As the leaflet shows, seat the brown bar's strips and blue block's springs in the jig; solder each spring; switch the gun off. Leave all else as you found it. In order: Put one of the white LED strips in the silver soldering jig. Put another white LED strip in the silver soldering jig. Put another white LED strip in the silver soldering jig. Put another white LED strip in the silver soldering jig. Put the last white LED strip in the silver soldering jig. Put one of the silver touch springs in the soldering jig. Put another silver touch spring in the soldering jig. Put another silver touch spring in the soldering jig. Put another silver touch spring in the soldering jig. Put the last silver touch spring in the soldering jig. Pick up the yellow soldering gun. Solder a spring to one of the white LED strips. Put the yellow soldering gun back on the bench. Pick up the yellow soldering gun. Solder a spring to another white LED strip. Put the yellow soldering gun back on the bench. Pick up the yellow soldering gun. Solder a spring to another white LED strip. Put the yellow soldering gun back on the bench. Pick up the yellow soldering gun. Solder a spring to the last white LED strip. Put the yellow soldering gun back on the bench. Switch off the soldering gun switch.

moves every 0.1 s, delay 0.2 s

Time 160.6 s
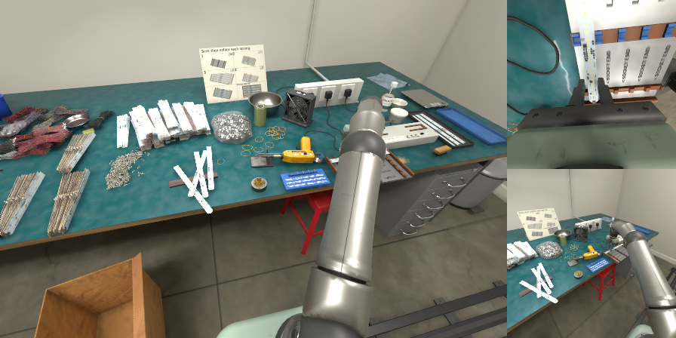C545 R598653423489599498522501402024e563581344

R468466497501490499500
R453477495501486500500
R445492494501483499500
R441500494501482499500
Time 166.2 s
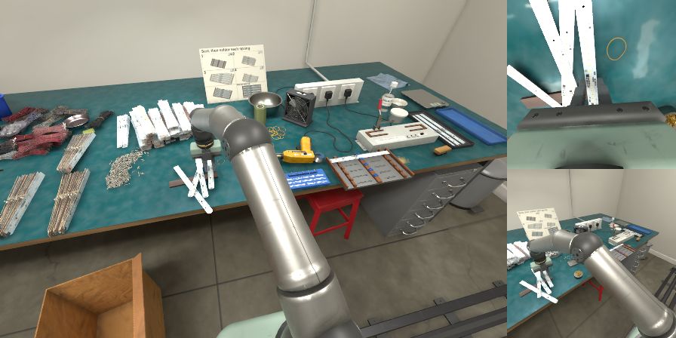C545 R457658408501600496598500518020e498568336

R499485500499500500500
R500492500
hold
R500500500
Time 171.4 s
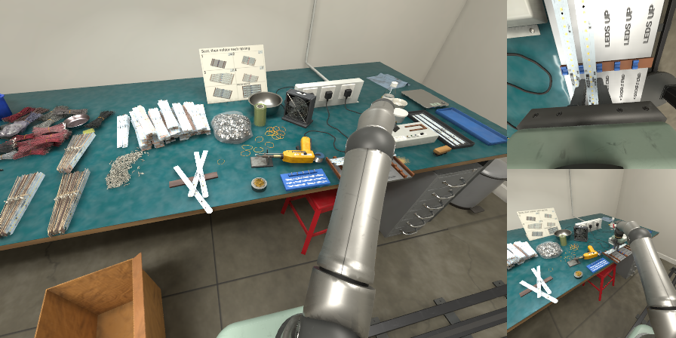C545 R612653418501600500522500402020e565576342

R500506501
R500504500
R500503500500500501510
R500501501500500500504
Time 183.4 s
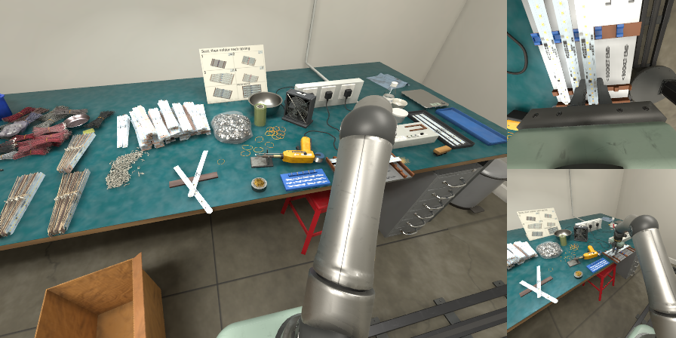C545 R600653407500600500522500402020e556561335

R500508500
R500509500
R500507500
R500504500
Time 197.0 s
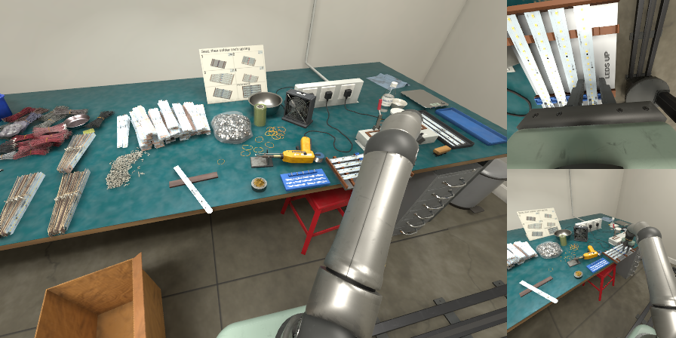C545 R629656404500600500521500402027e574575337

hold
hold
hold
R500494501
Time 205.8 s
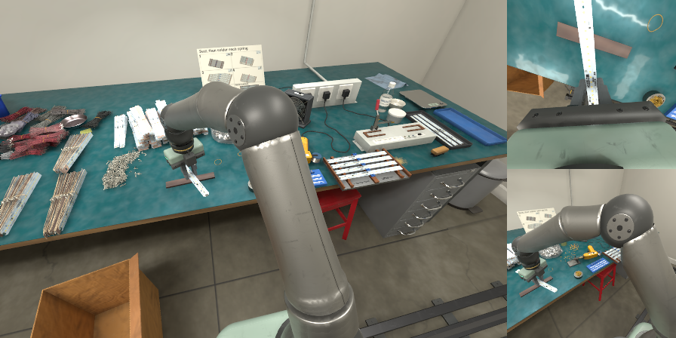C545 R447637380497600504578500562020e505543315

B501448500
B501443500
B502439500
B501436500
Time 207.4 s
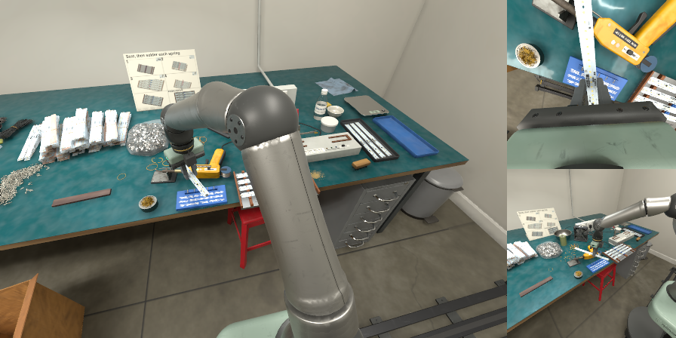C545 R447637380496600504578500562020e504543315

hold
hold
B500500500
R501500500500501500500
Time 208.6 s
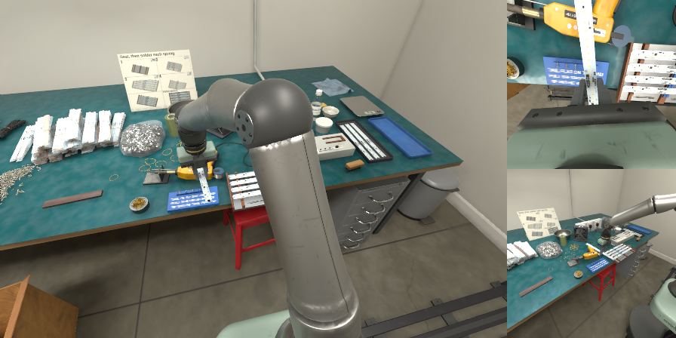C545 R458637378497600504595502530020e508538310

R530499496499527500500
R530500495499527500500
R530500495499527500500
R530500495499527500500
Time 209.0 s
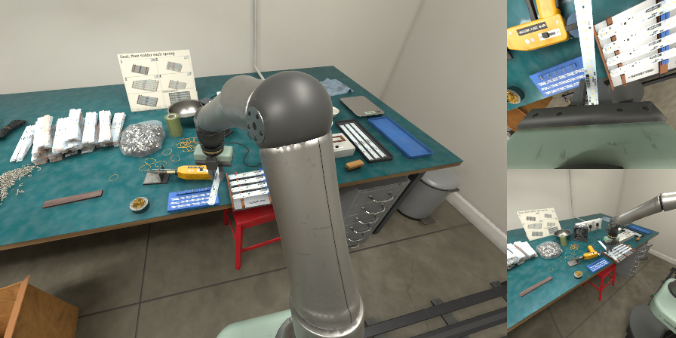C545 R472637376498600503599502488020e512534305

R531500496499527500500
R530500495499527500500
R530500495499527499500
R530500496499527499500
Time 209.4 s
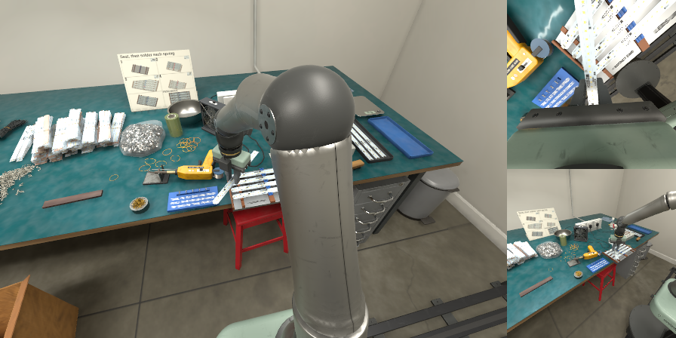C545 R486637374499600502585502448020e516531301

R530500496499527500500
R530502496500527500500
R530512495500527499500
R527522495499525499500
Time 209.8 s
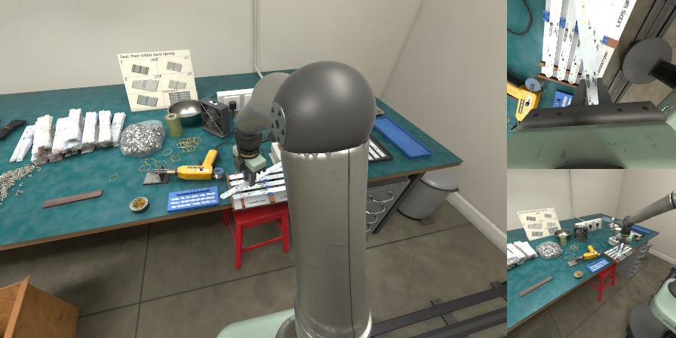C545 R499637372500600501556501417020e518529297

R518529498499516500500
R509530499500507500500
R503525499500503499500
R501516500
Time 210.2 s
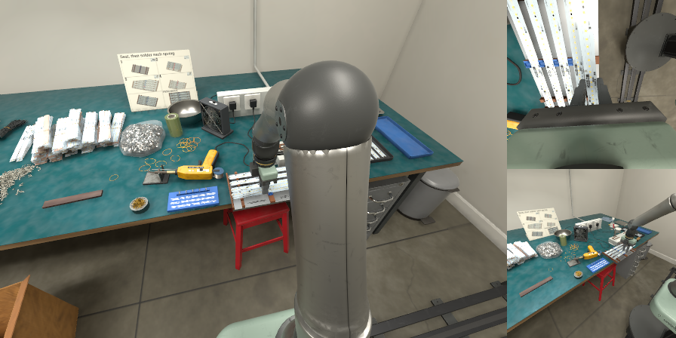C545 R511645370500600500524500403020e519530300

R500507500
hold
hold
hold
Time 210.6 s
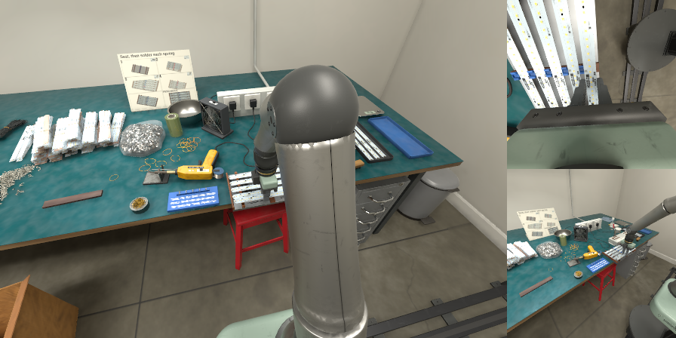C545 R512653370501600500521500402020e517532304

hold
hold
hold
R500504500500500501500
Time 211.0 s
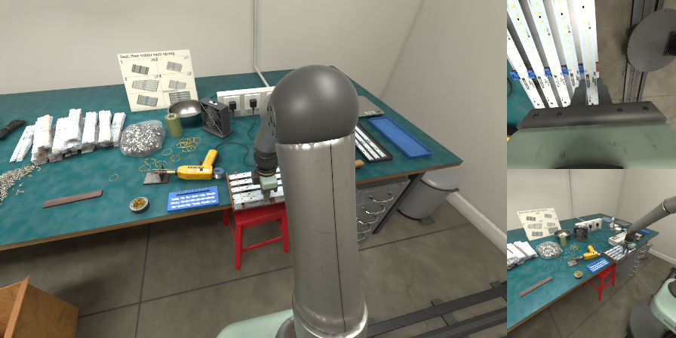C545 R512653370501600500521500402020e518532304

R499508500
R499509500
R500507500
hold
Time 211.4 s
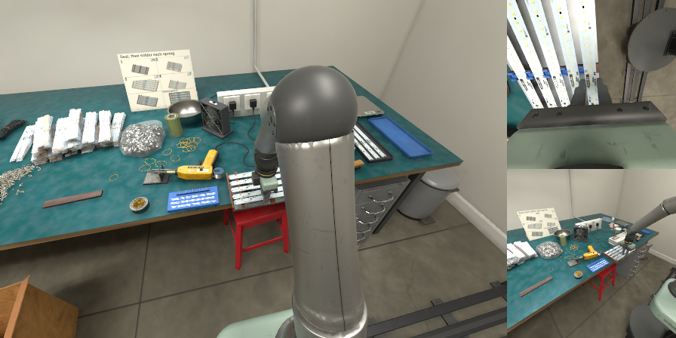C545 R511654370500600500521500402020e517533305

R500501501501500500510
R499501501501500500504
hold
hold
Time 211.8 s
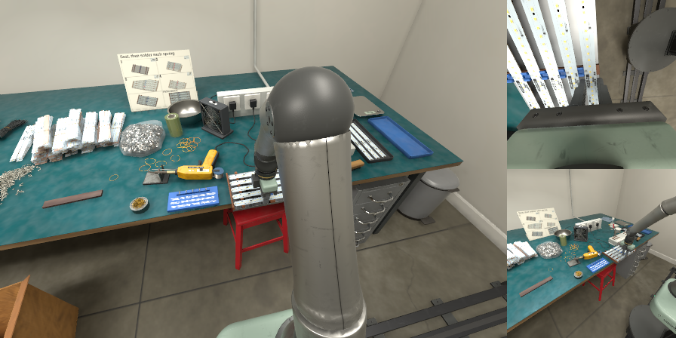C545 R511657370500600500522500402026e517533306

hold
hold
hold
hold
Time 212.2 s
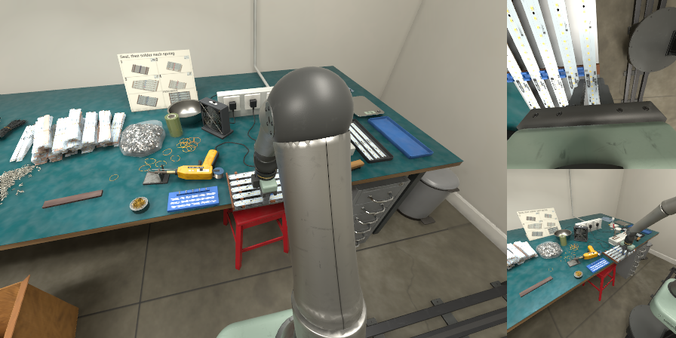C545 R511657370500600501522500402023e517534306

hold
hold
hold
hold
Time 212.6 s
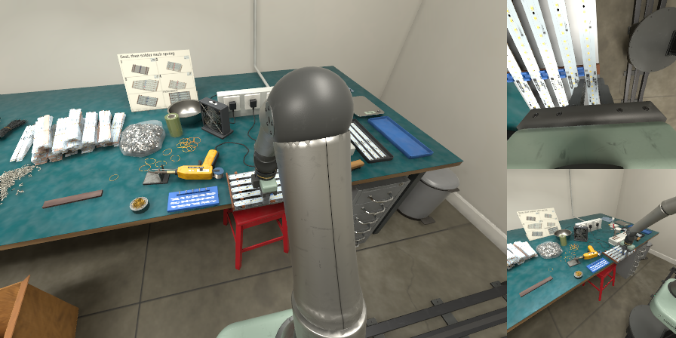C545 R511657370500600501521500402024e517534306

hold
hold
hold
hold
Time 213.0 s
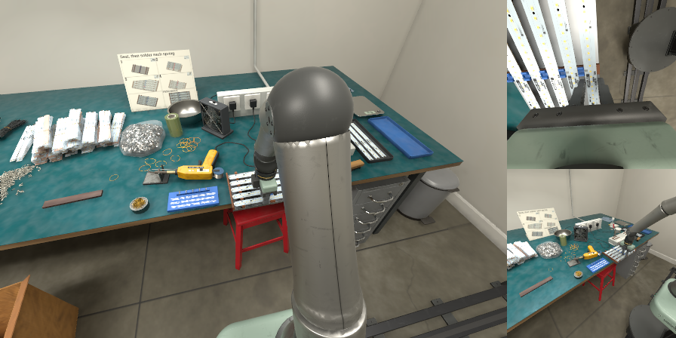C545 R511657370500600501521500402023e517534306

hold
hold
hold
hold
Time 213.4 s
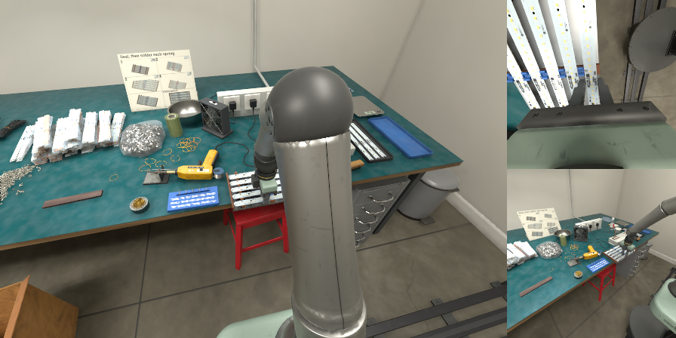C545 R511657370500600501521500402023e517534306

hold
hold
hold
hold
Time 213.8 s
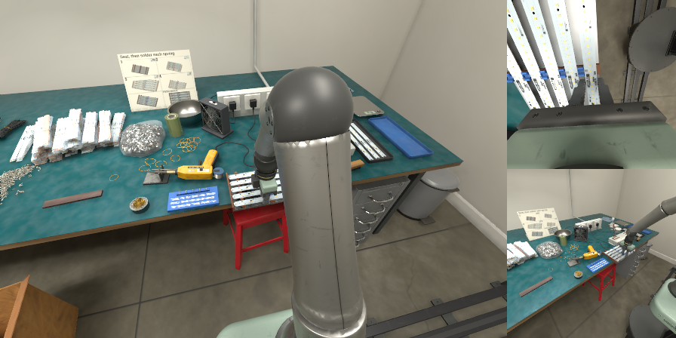C545 R511657370500600501521500402023e517534306

hold
hold
hold
hold
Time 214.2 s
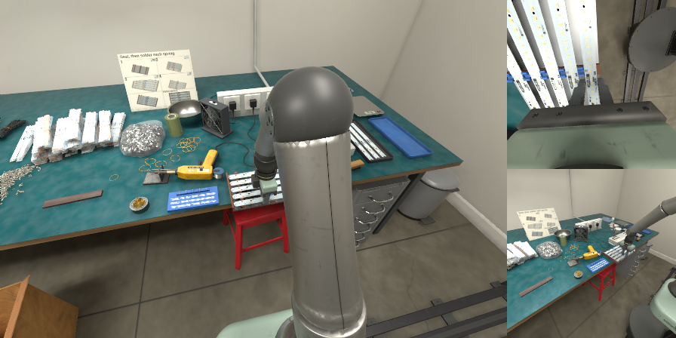C545 R511657370500600501521500402023e517534306

hold
hold
hold
hold
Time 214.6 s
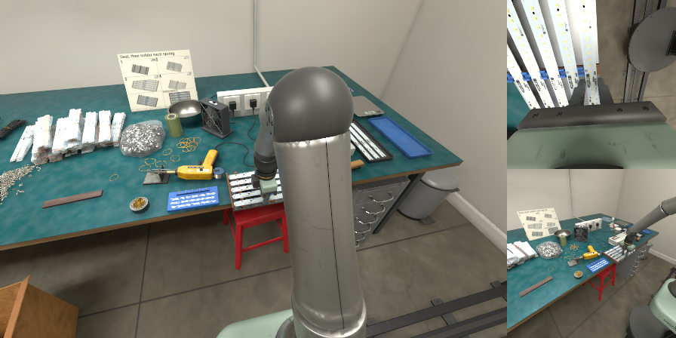C545 R511657370500600501521500402023e517534306

R500493500
R499486500500499500500
R494480501500495500500
R488477503500490500497
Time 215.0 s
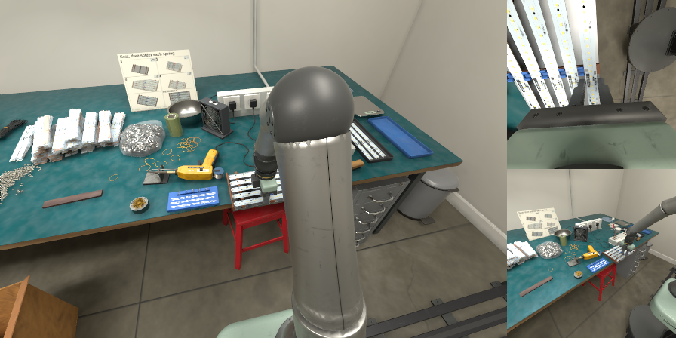C545 R511656370500600501521500402024e517533305

R478482504499482500500
R470491506499475500497
R467498507500473500500
R467499507500473500500
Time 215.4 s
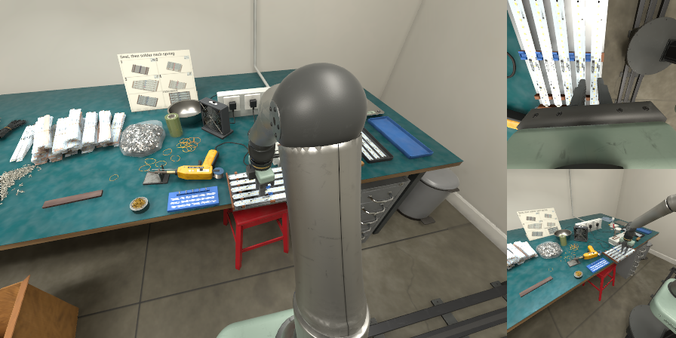C545 R507647371500600501533501406021e518531302

R467500506500473500500
R467501506500473500496
R467500507500473500500
R467500507500473500500
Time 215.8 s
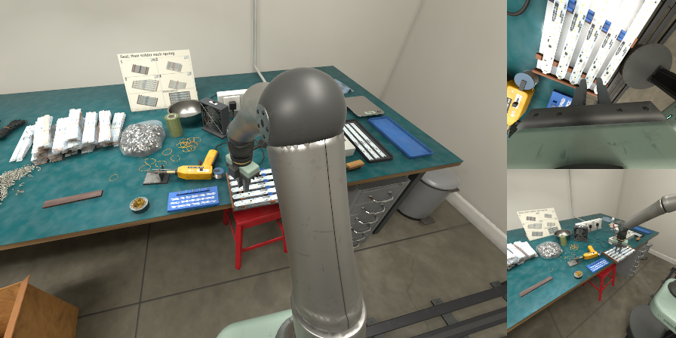C545 R491646374500600500572500431018e514534305

R467500507500473501500
R467500507500473501496
R467501507500473500500
R467501507500474500500
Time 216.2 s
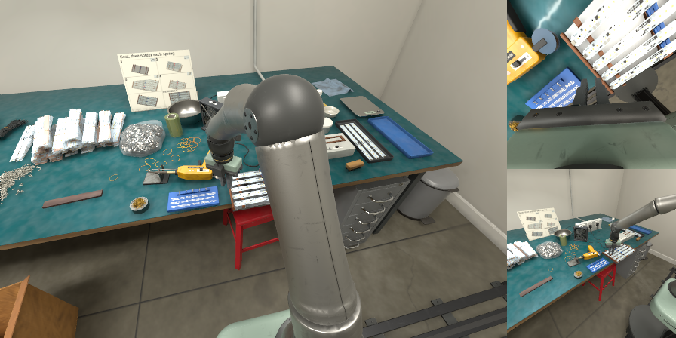C545 R476646377500600500594500467014e510537310

R470505506500476500500
R475508505500479500500
R485511503500488500500
R495512501501496501503
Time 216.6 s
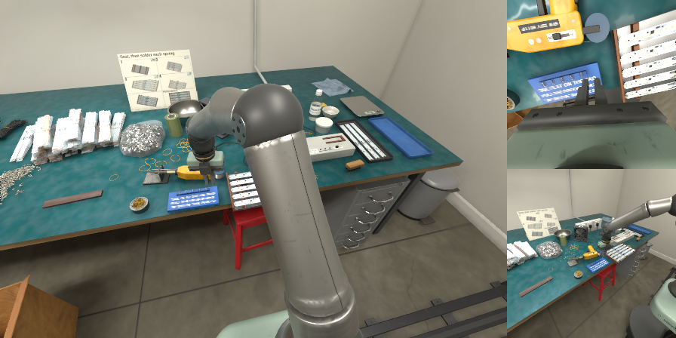C545 R461647380500600500600500507010e505543316

R499508500501499501500
R500502500500500500496
hold
hold
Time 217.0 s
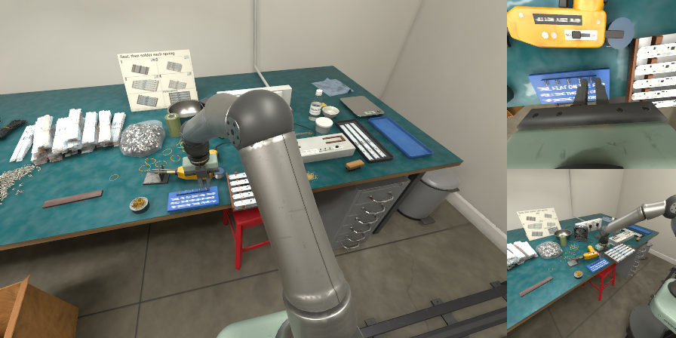C545 R457651381500600500598500519013e503546319

hold
hold
hold
hold
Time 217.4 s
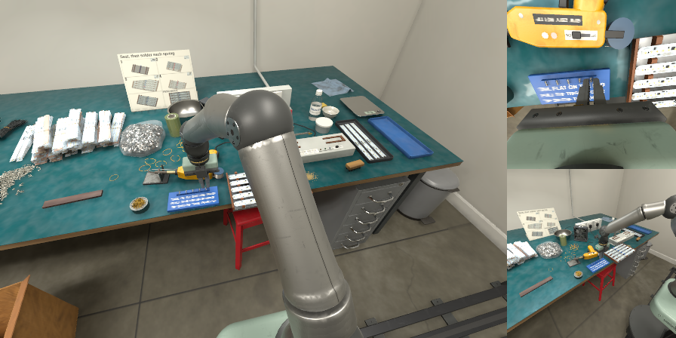C545 R457651381500600500598500519007e503546319

R499504500
R499507500
R500508500
R500507500
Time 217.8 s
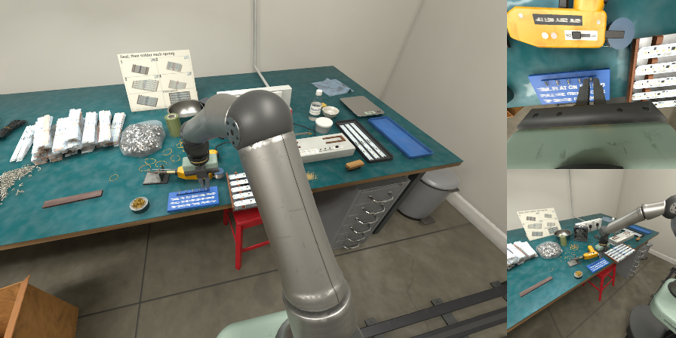C545 R457652381500600500598500518007e503546319

R500505500
R500503500
R500502500
hold
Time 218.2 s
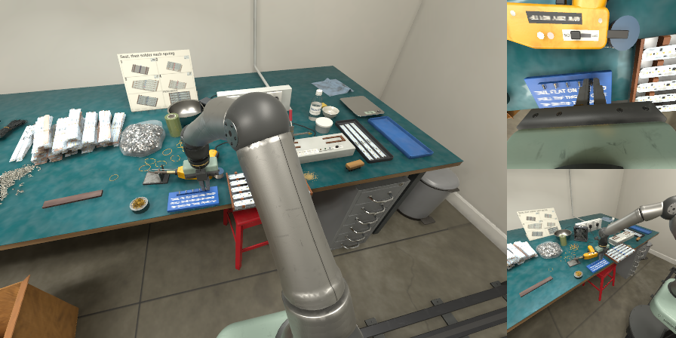C545 R457655381500600500598500518007e502547320

hold
hold
R500500500
R500500500500500500503
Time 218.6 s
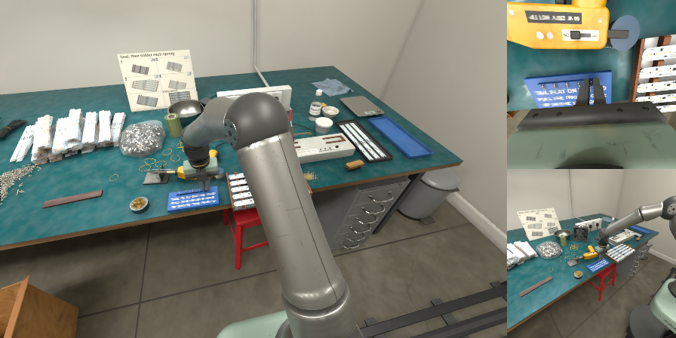C545 R457655381500600500598500518007e502547320

R500500500500500500503
R500500500500500500497
hold
hold
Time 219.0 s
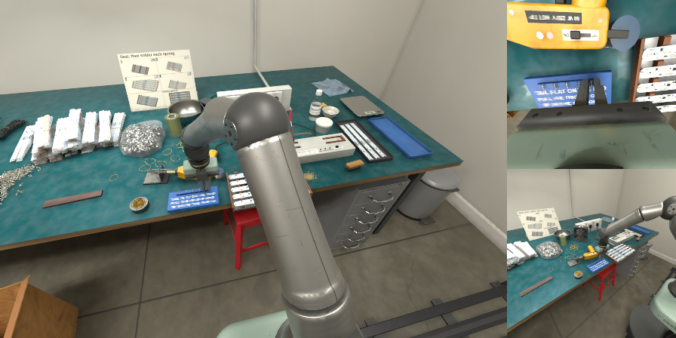C545 R457655381500600500598500518009e502547320

hold
hold
hold
R500495500
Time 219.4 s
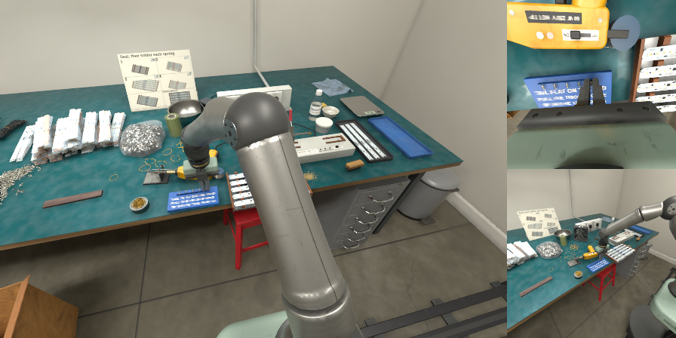C545 R457655381500600500598500518004e502547320

R501490500
R508485499
R517482498
R532485496
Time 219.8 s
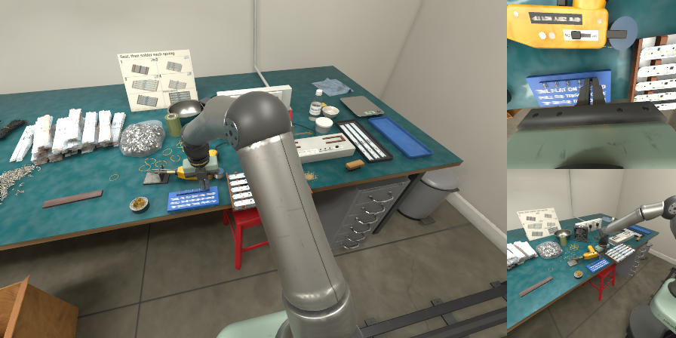C545 R457653381500600500598500518004e503546319

R546492496500499500500
R554497495
R555499494500499500500
R556500494
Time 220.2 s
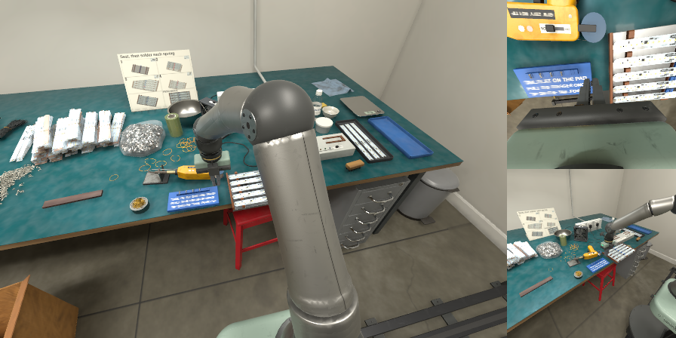C545 R471647380500600500598500519004e511540314

R556500495500499500500
R555501495
R552501495
R543504495499499499500
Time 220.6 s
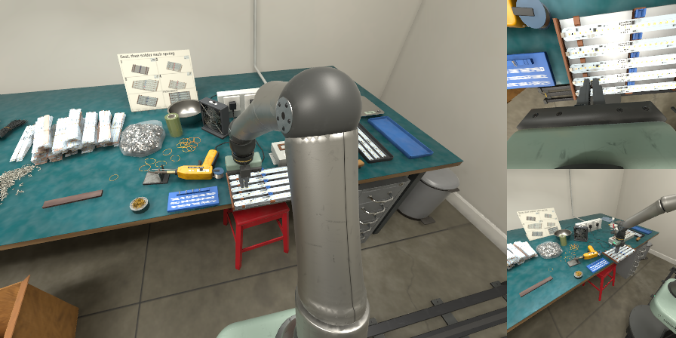C545 R496647377499600501598501520004e522534309

R532508497
R518511499
R507511499
hold
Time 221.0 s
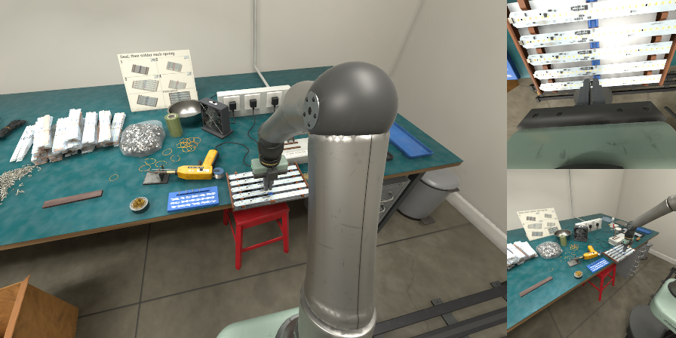C545 R515649375500600500598500522004e529532306

R499502500
hold
hold
hold
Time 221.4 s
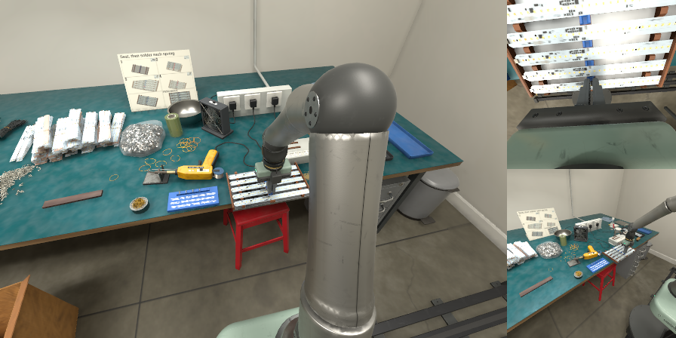C545 R517652375500600500598500522004e529533308

R500500500
R500504500
R500507500
R499507500
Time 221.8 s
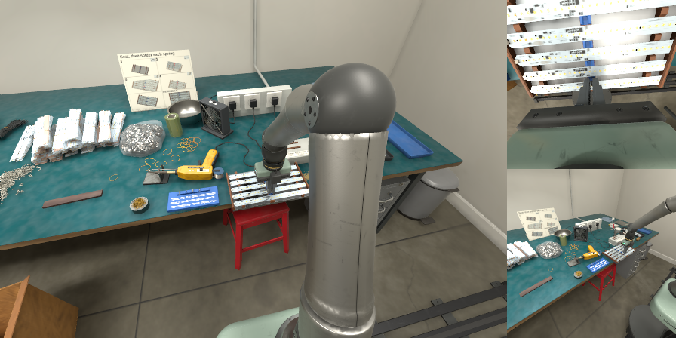C545 R517652375500600500598500522004e529533308

R499505500
hold
hold
hold
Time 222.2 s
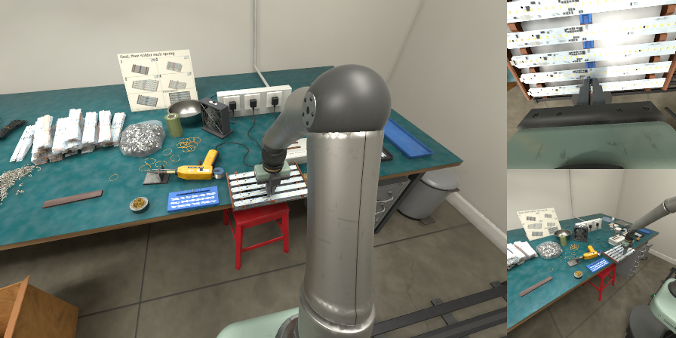C545 R517655375500600500598500522004e529534310

hold
R501499500
hold
hold
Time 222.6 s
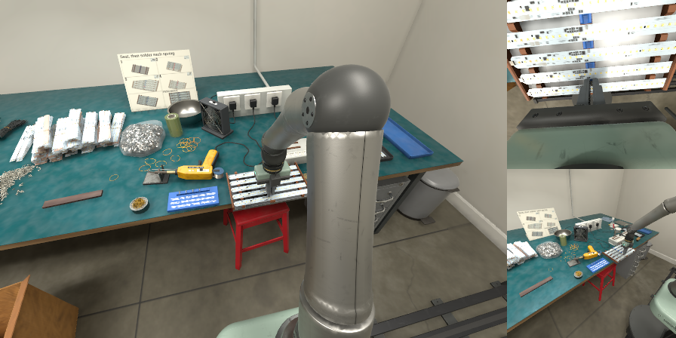C545 R517655375500600500598500522004e529534310

R500501500
hold
hold
hold
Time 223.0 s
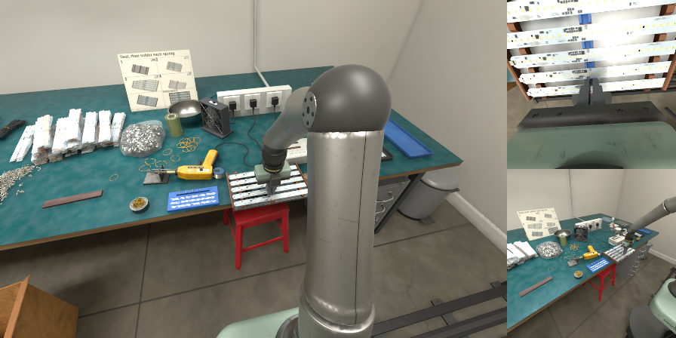C545 R517655375500600500598500522004e529534310

hold
R499499500
hold
hold
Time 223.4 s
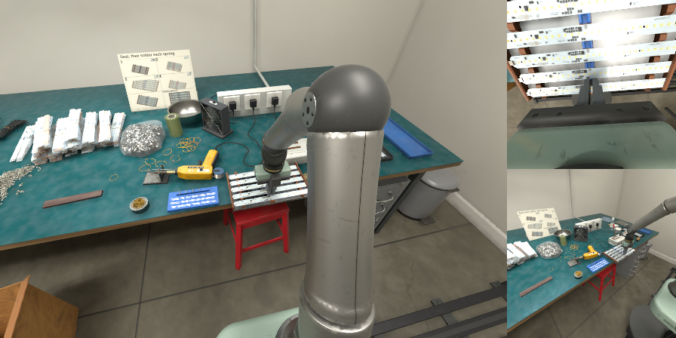C545 R517655375500600500598500522004e529534310

R500501500
hold
hold
hold
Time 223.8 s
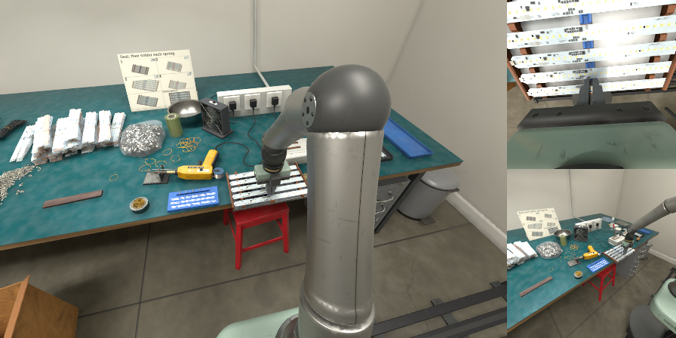C545 R517655375500600500598500522004e529534310

hold
R500500500500500501504
hold
hold
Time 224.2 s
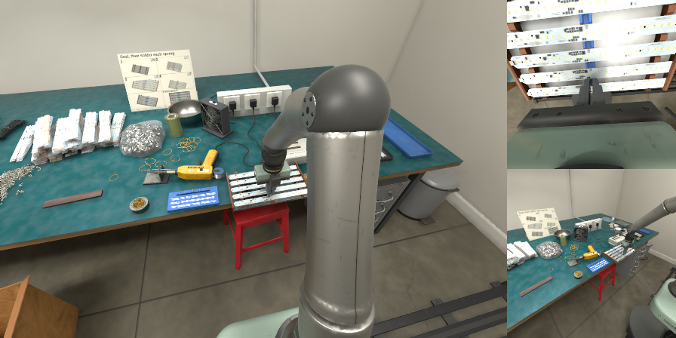C545 R517655375500600500598500522004e529534310

hold
hold
hold
hold
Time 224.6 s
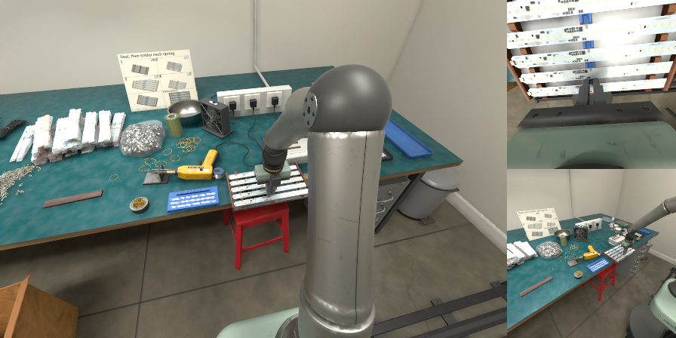C545 R517655375499600500598501522007e529534310

hold
hold
hold
hold
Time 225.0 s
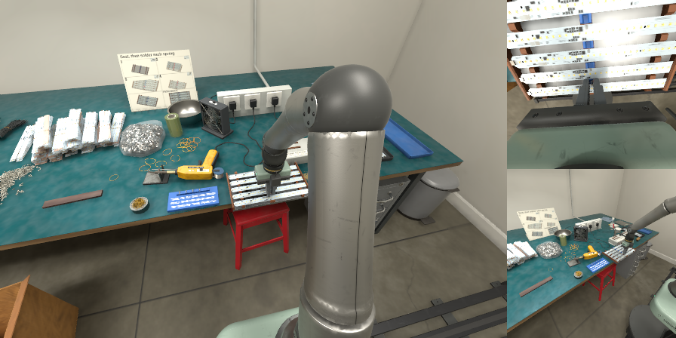C545 R517655375499600500598501522007e529534310

hold
hold
hold
hold
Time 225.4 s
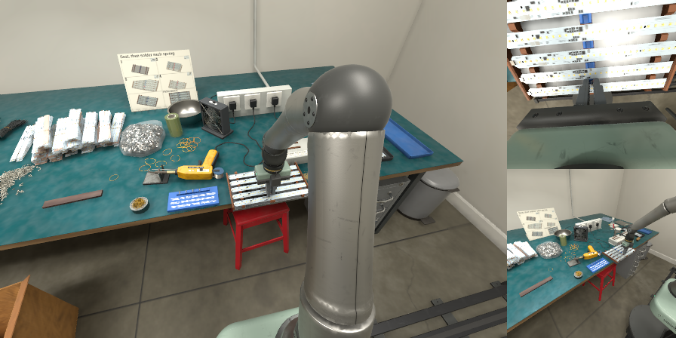C545 R517655375499600500598501522007e529534310

hold
hold
hold
hold
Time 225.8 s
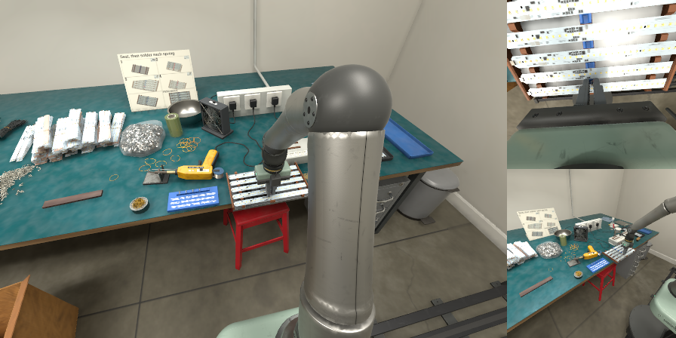C545 R517655375499600500598501522007e529534310

hold
hold
hold
hold
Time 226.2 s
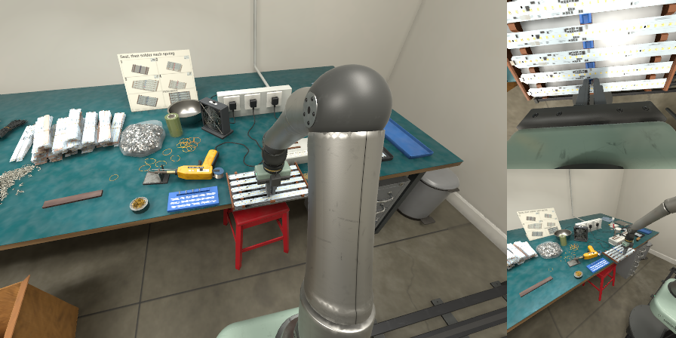C545 R517655375499600500598501522007e529534310

hold
hold
hold
hold
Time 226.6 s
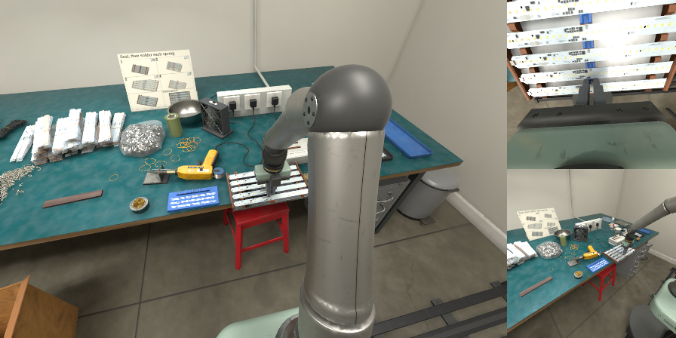C545 R517655375499600500598501522007e529534310

hold
hold
hold
hold
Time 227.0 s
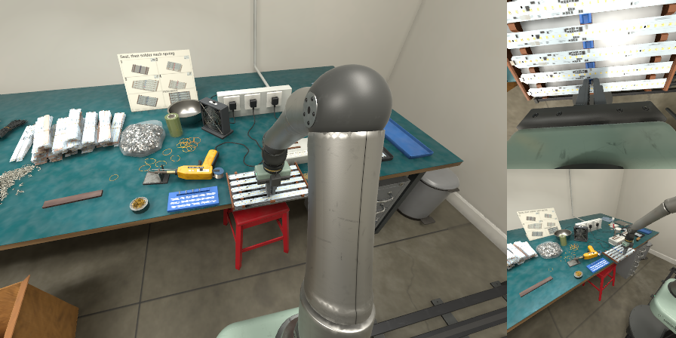C545 R517655375499600500598501522007e529534310

hold
hold
hold
hold
